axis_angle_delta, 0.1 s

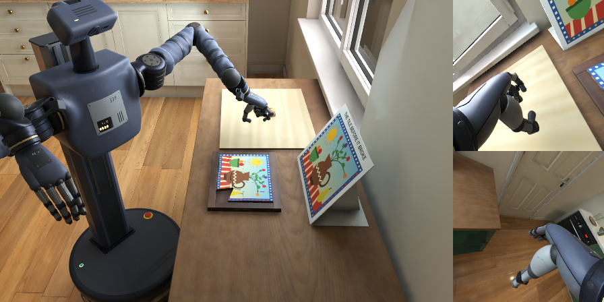R 420 -320 313, 0 0 -100, 100 0 0, 96, tips 15 -12 123, 21 106 124, 4 106 125, -13 107 122, -28 104 102. L 354 503 75, 1 -1 -100, -68 -73 0, 30, tips 16 -16 107, 16 -77 108, 6 -44 74, -10 -40 66, -21 -39 59. Base. Camera 1071 -532 891, -51 60 -61, 77 64 -1

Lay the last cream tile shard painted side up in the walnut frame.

right position: 0.0 0.0 0.0; rotation: -0.53 0.44 -0.72 0.1
left position: -1.9 6.1 -0.2; rotation: 0.34 0.26 0.90 1.7; gripper: 3.0; thumb: 0.0 0.0 0.0; index: 0.0 0.0 0.0; middle: 0.0 0.0 0.0; ring: 0.0 0.0 0.0; little: 0.0 0.0 0.0
base: 0.0 0.0 0.0
